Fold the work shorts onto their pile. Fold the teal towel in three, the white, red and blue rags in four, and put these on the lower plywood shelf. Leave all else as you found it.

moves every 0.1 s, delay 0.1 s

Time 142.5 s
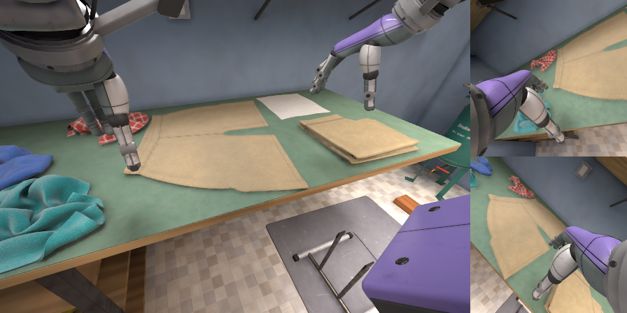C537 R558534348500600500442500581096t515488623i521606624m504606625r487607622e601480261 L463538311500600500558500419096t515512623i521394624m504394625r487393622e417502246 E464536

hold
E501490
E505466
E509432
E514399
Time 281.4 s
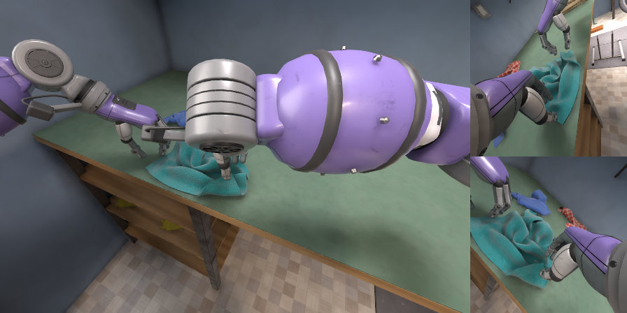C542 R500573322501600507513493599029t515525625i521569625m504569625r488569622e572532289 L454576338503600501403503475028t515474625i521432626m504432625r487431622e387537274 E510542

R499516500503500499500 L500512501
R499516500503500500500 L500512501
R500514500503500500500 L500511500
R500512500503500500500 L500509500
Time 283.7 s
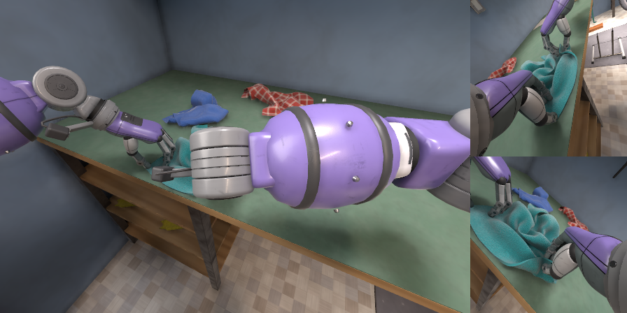C542 R500583322502599514513486598012t516536623i521562625m504564624r488561622e572538289 L454584338503600501403503475028t515475624i521432625m504432625r487431622e387539274 E510542

Rt500496501
Ri500501500 Lt499500501
Rt500496501 Lt499499501i500502500m500502500r500503500
R500502500t499495501m500501500r500501500 L500502500t500494499i500504499r500506500
R500502501t499495502i500502501m500502501r500505500 L500502500500501500500t502478494i500513497m501507498r500507500
R500502502m500501501r500503500 Lt504464485i499521493m501511496
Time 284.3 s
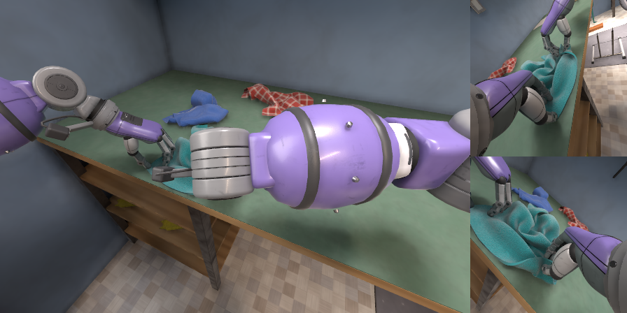C542 R500583323501599514513486598014t516535623i521563625m504564624r488560622e572538289 L454584338503600501403503475024t515473624i521434625m504433625r487435622e387539274 E510542

Rt500503500i500497499m500499500r500499500 L500502500t504465483i499521492m501512495r500503500
R501503501t502516494i499488496m500494498r500496500 Lt503476487i499517493m500510497r500504500
R501503502t503528488i499482494m500490497
Rt504533483i499481492m500489496 L500502501t503476487i499519492m500508497r500504500
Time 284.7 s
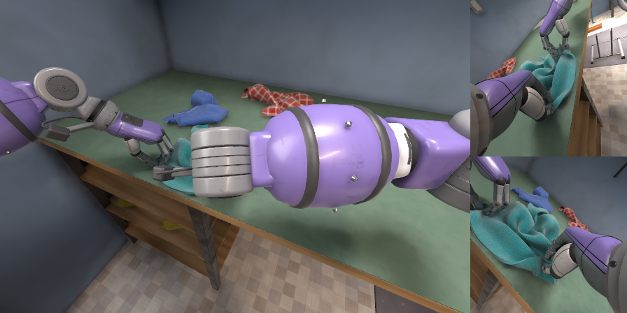C542 R500584323502599513513487598005t516540622i521558624m504562624r488560622e572538289 L454585338503600501403503476000t516456620i520442623m504441623r487440622e388540274 E510542

R500501502i499482492m500491496r500498500 Lt503475486i499520492m500509497r500503500
R500501502t504529483i499481491m500491496r500498500 Lr500503500
R500502502t504529483i500480491r500498500 Lt506474486i504521492m501510497
Rt505530483i501479491m501490496r500498500 L499503501t506473485i504522491m501510496r500502500
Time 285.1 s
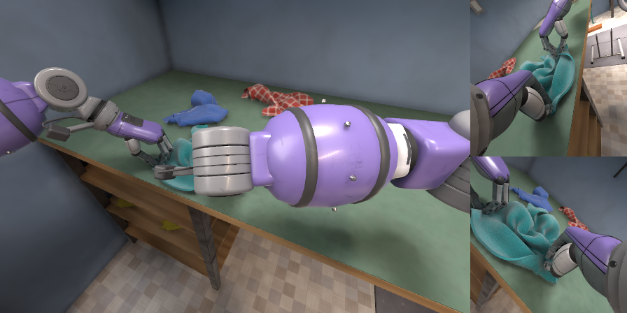C542 R500584324502599514513486598001t516543621i521559624m503559624r488557622e572538289 L454585338503600501403504476000t514456620i516442624m503443624r487445622e387540274 E510542

Rr500498500 Lm501510496r500502500
R500502501i493481492m501489496r500498500 Lt506472484i504523490m501511495r500503500
Rt503531482r500498500 L499502500500500500500t505471484
Rm501488495r500498500 Lt505471484
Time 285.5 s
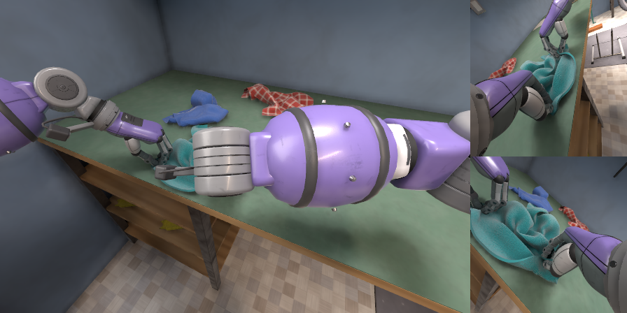C542 R500584324502599514513486598000t517543621i527556624m504559625r487556622e572538289 L454585338504600501403504476000t515456621i518442624m504444624r487447622e387540274 E510542

Rt504532482i492481492r500497499 L500503499m501511495r500501500
Ri492481491m501488495 Lt505470483i502524489r500501500
Rt504533481i492481491
Rm500487494r500498500 Li501525489r500501500
Ri493479490 L500503499
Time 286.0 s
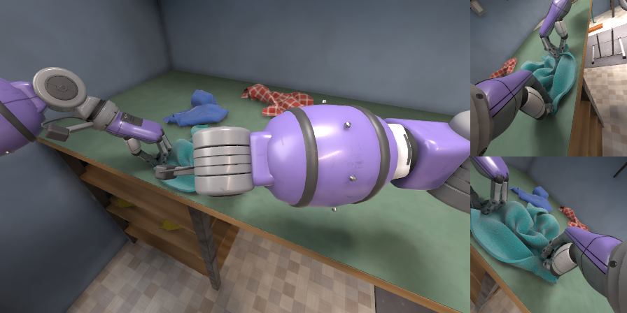C542 R500584324501599514513486598000t516543622i526556625m504559625r487554622e572538289 L454584338504600502403504476000t516456621i519442625m504444625r487448622e387540274 E510542

Ri498477489
Rt507532481i498477489 Lt503469481i498525488m500510495r500501500
hold
hold
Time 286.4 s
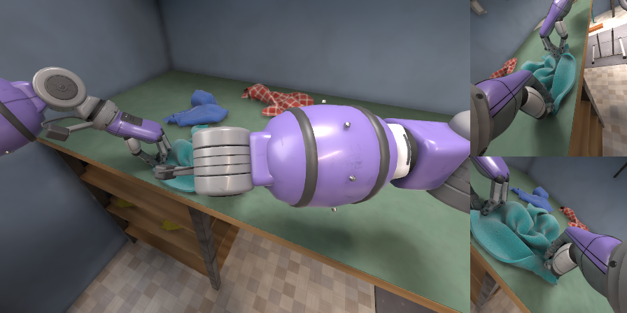C542 R500584324501599514513486598000t513544621i521557625m503559625r487553622e572538289 L454584338504600502403504475000t518456622i522443625m504448623r487450622e387540274 E510542

Lr500501500
R501500500 L500500499t503468481
R503495499 L500496499i497525488
R504490498 L501491500m501508496
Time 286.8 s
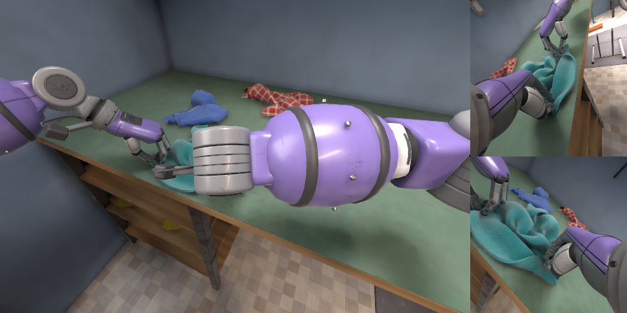C542 R500583324501599514513486598000t513544621i521557625m503559625r487553622e572538289 L454584338504600501403504476000t518456622i522443626m503450623r487451622e387540274 E510542

R504486497 L501487501t503476485i497523489m501505498
R504484496 L501484501r500501500
R505483496 L501484501i496523489m501505498
R503488498 L501488501i497524488
